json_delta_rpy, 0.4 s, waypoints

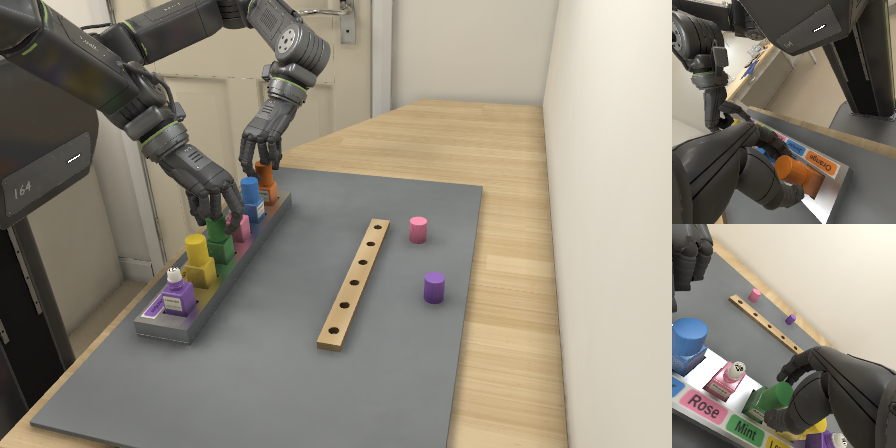R 419 -31 95, -1 0 -100, 99 -11 -1, 34, tips 13 16 104, 20 63 105, 5 62 105, -8 34 55, -17 33 50. L 420 150 95, 0 1 -100, 41 91 1, 34, tips 13 -16 105, 20 -63 105, 5 -63 105, -8 -34 53, -18 -33 49. Base. Camera 786 -661 499, -25 83 -51, 96 27 -3

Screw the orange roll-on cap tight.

{"right": {"position": {"x": -0.6, "y": -1.0, "z": -0.2}, "rotation": {"roll": 0.5, "pitch": 0.2, "yaw": 56.3}, "thumb": {"thumb_x": 0.0, "thumb_y": -0.5, "thumb_z": 0.0}, "index": {"index_x": 0.0, "index_y": 0.1, "index_z": 0.0}, "middle": {"middle_x": -0.1, "middle_y": -0.5, "middle_z": 0.0}, "ring": {"ring_x": -0.1, "ring_y": 0.4, "ring_z": -0.8}, "little": {"little_x": -0.3, "little_y": 0.5, "little_z": -0.5}}, "left": {"position": {"x": -1.2, "y": -0.6, "z": 1.1}, "rotation": {"roll": -0.5, "pitch": 0.1, "yaw": 56.1}, "thumb": {"thumb_x": 0.4, "thumb_y": 0.2, "thumb_z": 0.0}, "index": {"index_x": 0.0, "index_y": -0.1, "index_z": 0.0}, "middle": {"middle_x": 0.0, "middle_y": -0.5, "middle_z": 0.0}, "ring": {"ring_x": 0.0, "ring_y": 0.0, "ring_z": 2.1}, "little": {"little_x": 0.1, "little_y": 0.0, "little_z": 0.7}}}
